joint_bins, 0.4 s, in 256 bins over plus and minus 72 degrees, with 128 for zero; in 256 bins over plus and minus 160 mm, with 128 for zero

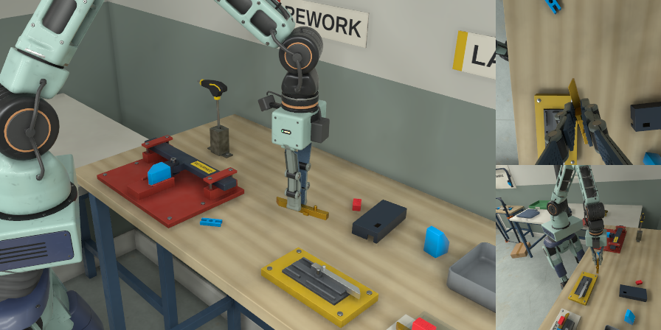R joints -22 31 -39 107 26 50 19, 494 -68 124, 1 0 -100, 74 67 1, 11. Torso joints 395. Base. Camera 152 -938 667, 24 86 -45, 96 -28 -1

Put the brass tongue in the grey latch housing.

141 131 126 133 135 123 129 0 128 128 128 128
